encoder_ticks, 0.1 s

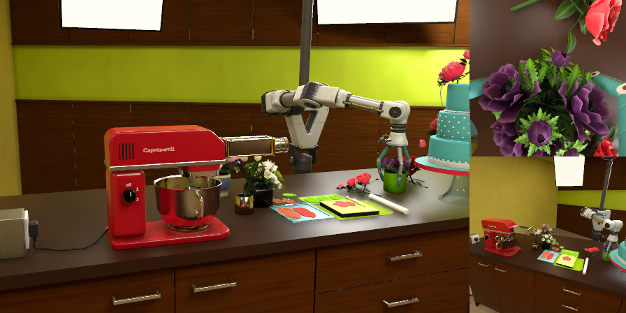R joints 104 2 -116 49 -64 79 66, 657 77 45, 1 0 -100, -91 41 -1, 84, tips 0 -55 199, 41 23 199, -38 20 199. Torso joints 348. Base. Camera 2316 -1281 495, -92 35 -17, 36 93 1
3231,2066,728,2600,1316,2946,2803,84,0,-55,199,41,23,199,-38,20,199,348,0,0,2048

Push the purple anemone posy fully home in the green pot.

3237,2068,730,2601,1317,2951,2803,68,0,-31,197,3,2,189,-1,2,188,348,0,0,2048
